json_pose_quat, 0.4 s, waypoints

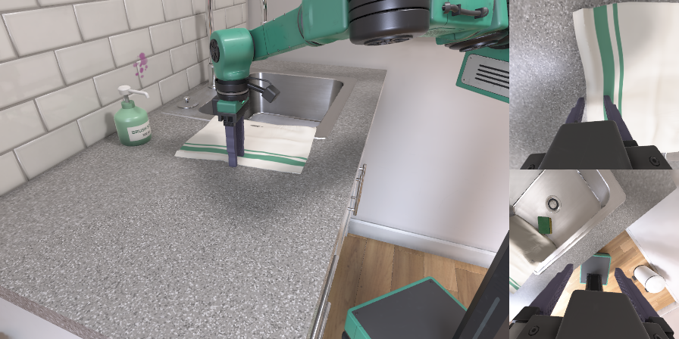R 447 53 1150, 0 0 -100, 0 -100 0, 80. L 268 554 923, 0 0 -100, 78 -63 1, 36. Camera -337 748 1284, 79 -31 -53, -37 -93 -2
{"right": {"position": [0.447, 0.053, 1.150], "rotation": [0.001, 1.000, 0.000, -0.001], "gripper": 0.080}, "left": {"position": [0.268, 0.554, 0.923], "rotation": [0.003, 0.902, 0.432, 0.001], "gripper": 0.036}}

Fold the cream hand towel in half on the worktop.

{"right": {"rotation": [0.001, 1.000, 0.000, 0.000]}, "left": {"position": [0.252, 0.565, 0.921], "rotation": [0.002, 0.902, 0.432, 0.002]}}
